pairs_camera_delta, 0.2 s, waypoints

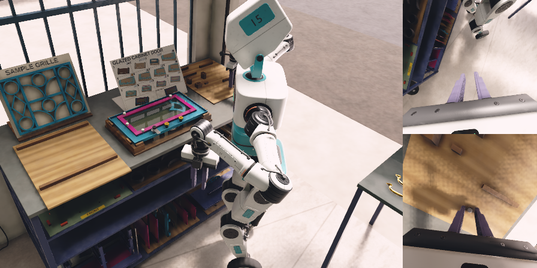R 196 -318 2203, -4 79 61, 50 -52 70, 30. L -9 192 1310, -4 79 62, 95 21 -21, 27. Base. Camera 1123, 4 -79 -61

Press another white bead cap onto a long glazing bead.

R: position x=+0 y=+5 z=+4 rotation rx=+0.0 ry=+0.1 rz=+0.1 | L: position x=+0 y=+0 z=+0 | base forward=+0 left=+0 turn_left=+0.0
